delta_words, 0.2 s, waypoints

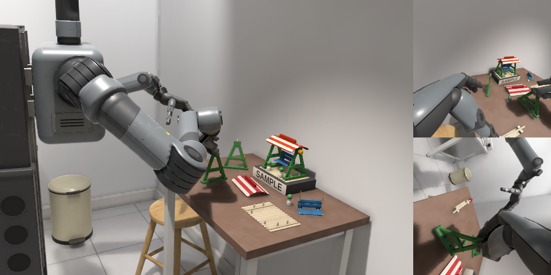R 50 444 1296, 50 78 38, -56 -5 82, 2, tips 16 38 123, 24 56 124, 6 57 124, -13 42 58. L -80 393 1511, 26 77 -58, -91 -1 -42, 96, tips 17 13 122, 29 -106 123, 6 -107 125, -18 -107 121. Base. Camera 579, 1 29 96, 100 -5 0

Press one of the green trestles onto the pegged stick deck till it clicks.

R right 55 up 19 near 59 ccw 1 close 2t506535482i498481492m500484491r500500500 L right 0 tipaway 0i500500500m500500500 B500500500
